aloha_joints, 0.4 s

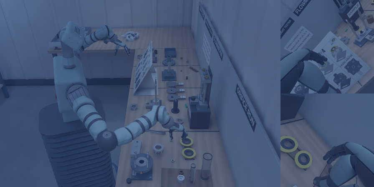R joints 23 80 -17 105 78 -77 69, 493 -450 169, 0 2 -100, 96 -29 0, 42, tips 13 12 104, 20 66 105, 6 67 105. L joints 18 78 16 124 117 -102 50, 399 346 308, 0 0 -100, -94 34 0, 81, tips 13 10 103, 18 -89 104, 3 -90 105. Torso joints 285. Base. Camera 50 -1377 1148, 22 80 -56, 96 -29 -4
[0.313, 1.369, 0.285, 2.169, 2.039, -1.787, 0.877, 1.00, 0.013, 0.010, 0.103, 0.018, -0.089, 0.104, 0.003, -0.090, 0.105, 0.403, 1.395, -0.297, 1.831, 1.357, -1.341, 1.196, 0.52, 0.013, 0.012, 0.104, 0.020, 0.066, 0.105, 0.006, 0.067, 0.105, 0.285, 0.000, 0.000, 0.000]

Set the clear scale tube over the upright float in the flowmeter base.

[0.314, 1.370, 0.283, 2.169, 2.038, -1.787, 0.877, 1.00, 0.013, 0.010, 0.103, 0.018, -0.089, 0.104, 0.003, -0.090, 0.105, 0.375, 1.431, -0.233, 1.516, 1.494, -1.199, 0.817, 0.52, 0.013, 0.013, 0.104, 0.020, 0.067, 0.105, 0.005, 0.066, 0.105, 0.285, 0.000, 0.000, 0.000]
